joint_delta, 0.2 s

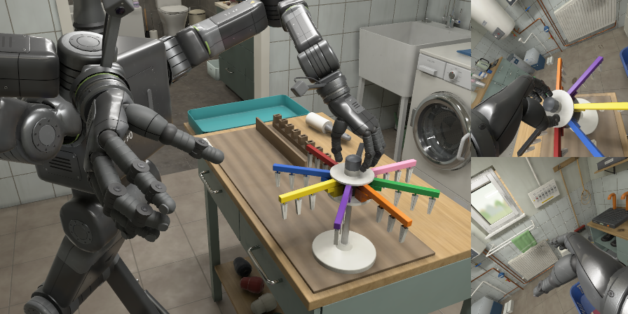R joints 5 124 17 137 -125 80 -11, 421 -377 507, 91 4 -42, 8 -99 8, 96, tips 15 -12 123, 21 106 124, 4 106 125, -13 107 122, -28 104 102. L joints 120 48 -121 113 74 -51 57, 485 174 259, 0 0 -100, -96 27 0, 44, tips 15 -17 124, 21 -76 125, 4 -76 125, -13 -76 121, -28 -79 109. Torso joints 377. Base. Camera 617 -690 724, -38 80 -47, 91 41 -3

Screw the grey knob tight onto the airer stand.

R500499499501499500500500 L505427500508446344814501t500500500i500500500m500499500r500500500l500500500
